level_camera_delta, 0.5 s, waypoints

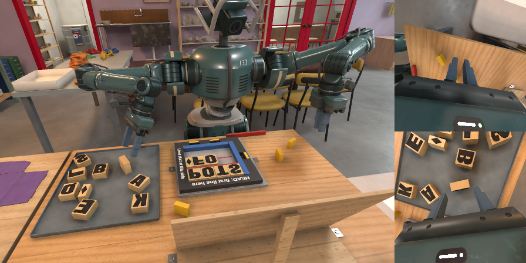R -231 400 597, -37 89 -27, -59 0 81, 62. L 408 367 654, 1 100 0, 15 0 -99, 14. Base. Camera 482, -1 50 87, 100 2 0

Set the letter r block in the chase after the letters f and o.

R510509507479499527500 L500500500 B500500500
